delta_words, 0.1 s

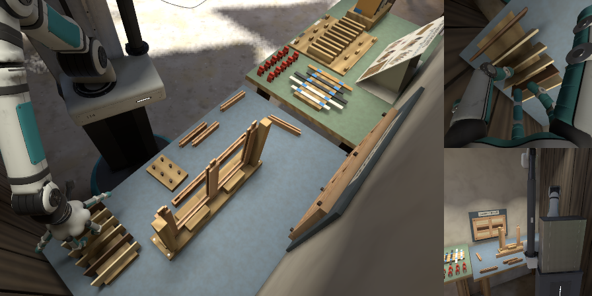R -372 800 199, 1 100 -1, 74 -2 -67, 36, tips 0 -26 147, 113 -36 129, 15 21 146, -15 21 146, -113 -36 129. Base. Camera 934, 4 85 53, 100 -5 0

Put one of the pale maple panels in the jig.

R left 3 down 4 away 3 tipaway 1 tipleft 1 close 1t500500500i500500500m500500500r500500500l500500500 B500500500
